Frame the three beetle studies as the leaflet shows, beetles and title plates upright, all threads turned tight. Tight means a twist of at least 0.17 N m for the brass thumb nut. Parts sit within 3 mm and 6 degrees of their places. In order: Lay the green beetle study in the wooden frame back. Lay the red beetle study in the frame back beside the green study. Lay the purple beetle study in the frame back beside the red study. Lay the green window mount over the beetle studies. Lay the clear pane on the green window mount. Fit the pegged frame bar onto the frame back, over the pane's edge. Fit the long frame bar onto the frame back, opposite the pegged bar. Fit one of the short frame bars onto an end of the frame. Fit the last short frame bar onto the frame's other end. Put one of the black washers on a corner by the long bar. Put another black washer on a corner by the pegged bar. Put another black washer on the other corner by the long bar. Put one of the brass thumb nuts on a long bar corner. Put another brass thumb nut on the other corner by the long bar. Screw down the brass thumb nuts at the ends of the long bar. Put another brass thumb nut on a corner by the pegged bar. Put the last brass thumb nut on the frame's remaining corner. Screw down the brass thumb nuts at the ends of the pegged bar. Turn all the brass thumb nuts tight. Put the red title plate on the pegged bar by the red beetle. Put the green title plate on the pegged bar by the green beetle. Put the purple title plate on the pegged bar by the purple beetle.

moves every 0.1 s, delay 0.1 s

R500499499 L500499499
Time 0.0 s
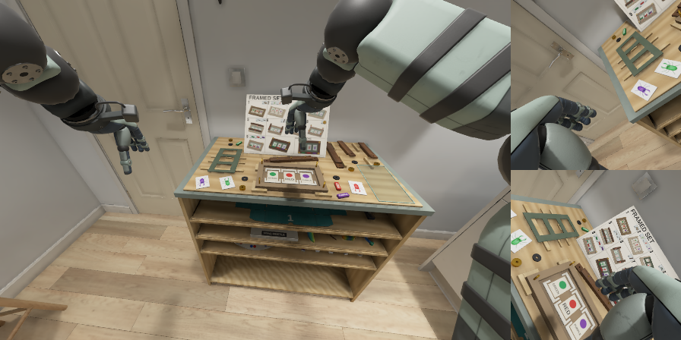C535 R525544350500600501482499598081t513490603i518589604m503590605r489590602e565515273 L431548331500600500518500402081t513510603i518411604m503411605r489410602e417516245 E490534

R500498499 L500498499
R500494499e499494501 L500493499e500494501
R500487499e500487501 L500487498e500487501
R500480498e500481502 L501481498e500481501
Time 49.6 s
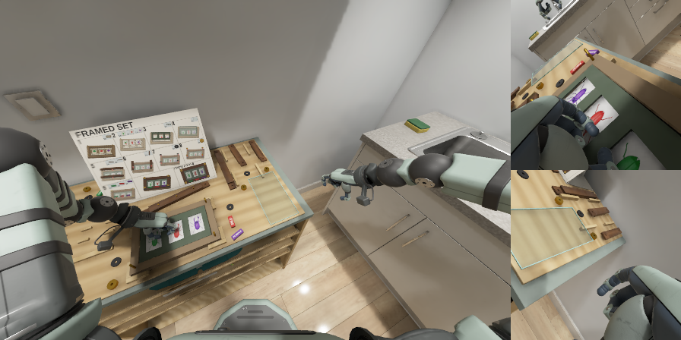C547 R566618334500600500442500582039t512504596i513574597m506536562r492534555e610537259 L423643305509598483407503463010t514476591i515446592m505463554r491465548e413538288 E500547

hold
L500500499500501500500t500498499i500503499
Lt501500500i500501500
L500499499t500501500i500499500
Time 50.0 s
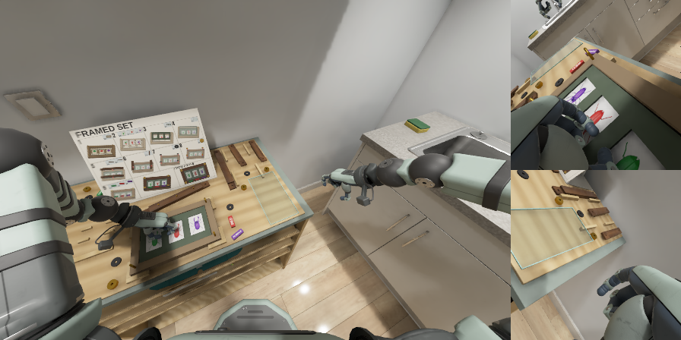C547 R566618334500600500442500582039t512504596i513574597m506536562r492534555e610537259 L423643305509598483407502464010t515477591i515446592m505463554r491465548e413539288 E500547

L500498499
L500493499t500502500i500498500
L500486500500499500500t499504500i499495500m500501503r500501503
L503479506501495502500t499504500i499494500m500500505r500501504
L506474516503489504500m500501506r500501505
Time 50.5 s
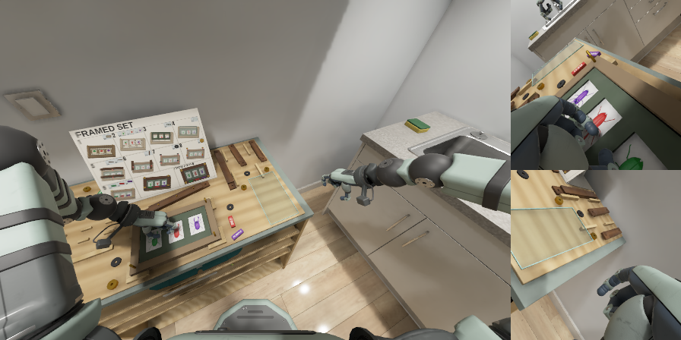C548 R566618334500600500442500582039t512504596i513574597m506536562r492534555e610537259 L423640305509598482407502463013t515479591i514444592m505463555r491465549e414536286 E500547

L510471530505481506500m500500505r500501504
L514469541506475507500r500501503
L516469544507473507500m500500502r500500502
L515471541507473506500
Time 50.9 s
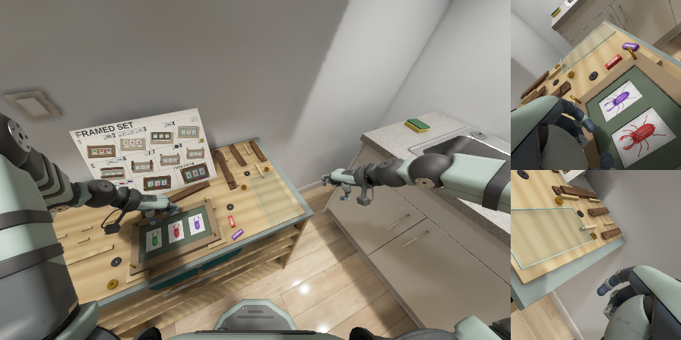C547 R566618334500600500442500582039t512504596i513574597m506536562r492534555e610537259 L427628317505599490419498442018t514482591i514440592m505464561r491466554e422525282 E500547

L511477532506479504500
L507484522505486503500
L503492511503492501500
L500497503
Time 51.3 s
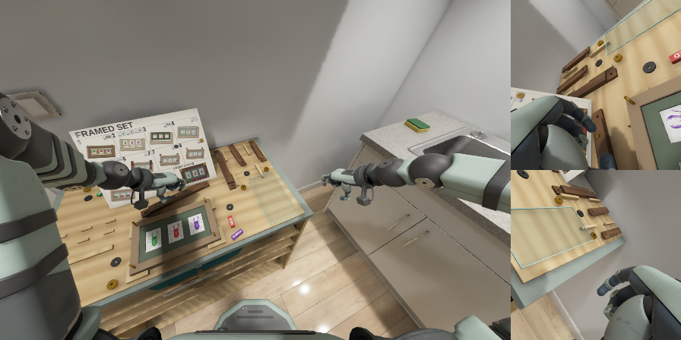C547 R565618334500600500442500582039t512504596i513574597m506536562r492534555e610537259 L431619332500600499441499420018t514482591i514440592m505464562r491466555e433518278 E500547

hold
hold
hold
hold
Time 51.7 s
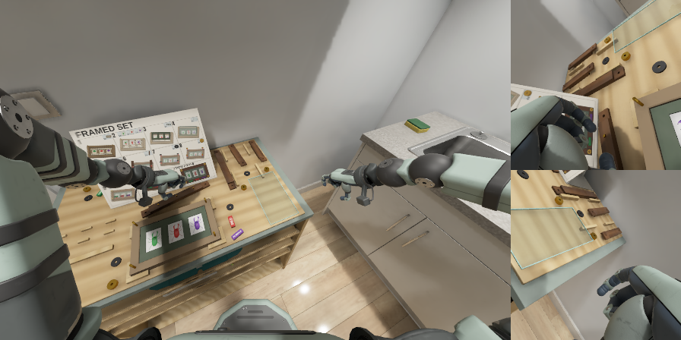C547 R566618334500600500442500582039t512504596i513574597m506536562r492534555e610537259 L431618333500600500443500418018t514482591i514440592m505464562r491466555e434517278 E500547

L500500499500501500500
L502503499500502500500
L506507498499505500500e497504504
L511511496498508501500e492506504
L515515495497511501500e487507504
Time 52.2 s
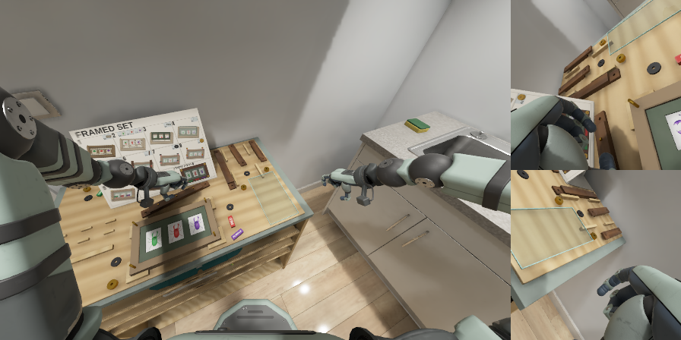C547 R566618334500600500442500582039t512504596i513574597m506536562r492534555e610537259 L433620332500600499439499421018t514482591i514440592m505464562r491466555e434518278 E500547

L520518494497514500500e483510506
L524518494498517500500e480512506
L528516494499519499500e478514506
L531513495500521498500e475516505
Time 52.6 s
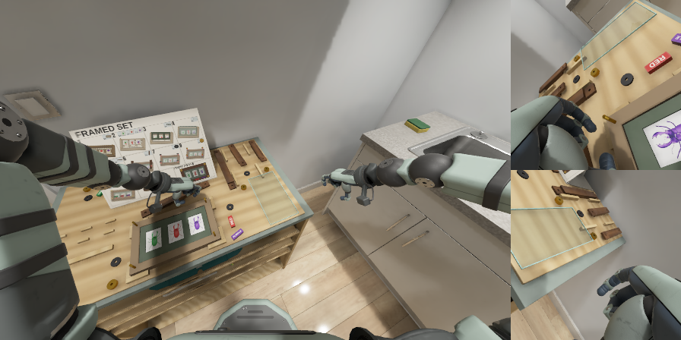C547 R566618334500600500442500582039t512504596i513574597m506536562r492534555e610537259 L442627330498600496423496436018t514482591i514440592m505464562r491466555e427521280 E500547

L531509496501520498500e472518504
L528504498502516497500e468519500
L519499502502507497500e463521496
L506495505501495497500e458523490
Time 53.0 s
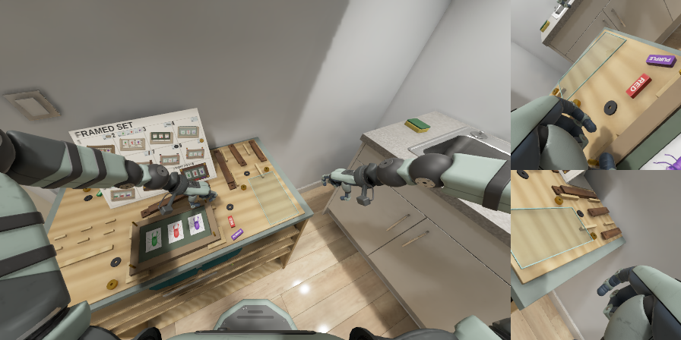C548 R566618334500600500442500582039t512504596i513574597m506536562r492534555e610537259 L455631330501600497409500458018t514482591i514440592m505464562r491466555e415528281 E500547

L495492507501487498500e457524485
L487490507501484499500e460526482
L481487506500484500500e464526480
L477485505500484501500e467526479
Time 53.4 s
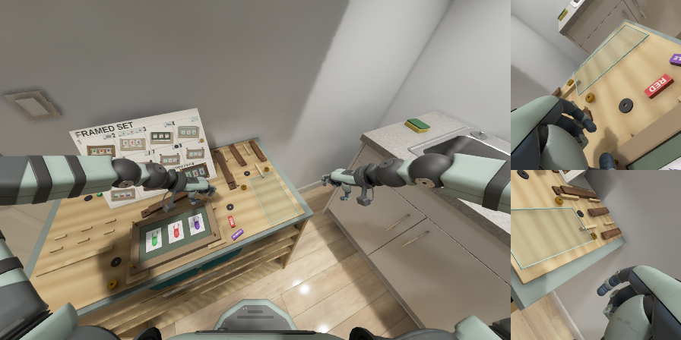C547 R566618334500600500442500582039t512504596i513574597m506536562r492534555e610537259 L453627333504600499419503442018t514482591i514440592m505464562r491466555e398538275 E500547

L473485502501485502500e472525479
L471486500501486502500e476522479
L471487498500488502500e481520481
L473489496500489502500e485517483
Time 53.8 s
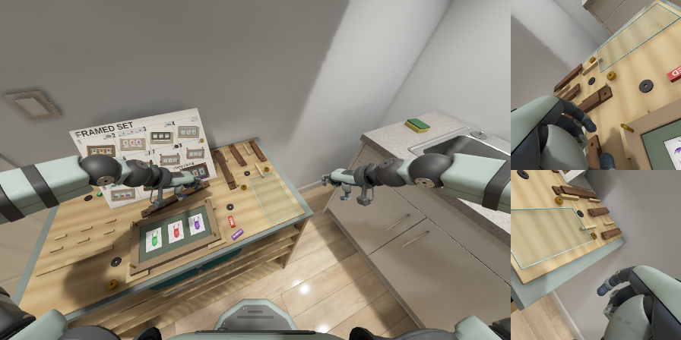C547 R566618334500600500442500582039t512504596i513574597m506536562r492534555e610537259 L441621334503600500433502426018t514482591i514439592m505464562r491466555e385549265 E500547

L476492495500491502500e489514486
L482493496500493502500e493510491
L488496497499496501500
L495498498
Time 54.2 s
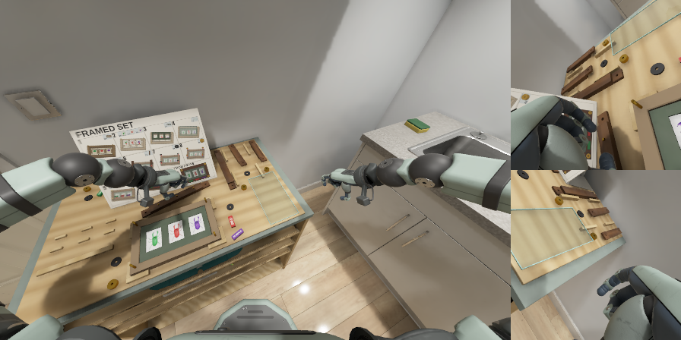C547 R566618334500600500442500582039t512504596i513574597m506536562r492534555e610537259 L432618333500600500442500419018t514482591i514439592m505464562r491466555e380555259 E500547

L499499499500499500500
hold
hold
R490504496501501501500t500503497i499498497 L513502504500497500500t500502500i500498500
